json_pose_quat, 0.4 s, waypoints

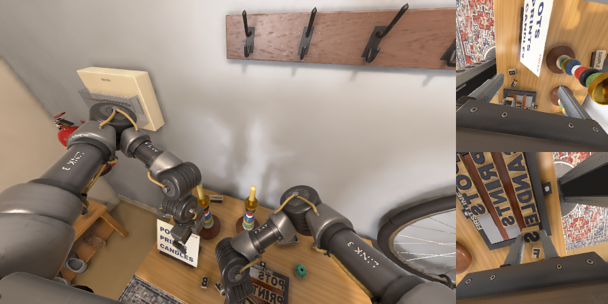R 239 -13 69, -1 0 -100, -98 20 1, 33. L 353 166 231, 0 0 -100, 97 -25 0, 110. Base. Camera 154 -16 826, 74 16 -66, 19 -98 -2
{"right": {"position": [0.239, -0.013, 0.069], "rotation": [0.004, 0.631, -0.776, -0.001], "gripper": 0.033}, "left": {"position": [0.353, 0.166, 0.231], "rotation": [0.002, 0.792, 0.611, -0.001], "gripper": 0.110}, "base": [0.000, 0.000, 0.000]}

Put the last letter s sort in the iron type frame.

{"right": {"position": [0.233, -0.006, 0.061], "rotation": [0.003, 0.649, -0.761, -0.002], "gripper": 0.000}, "left": {"position": [0.353, 0.165, 0.231], "rotation": [0.002, 0.792, 0.611, -0.002]}}
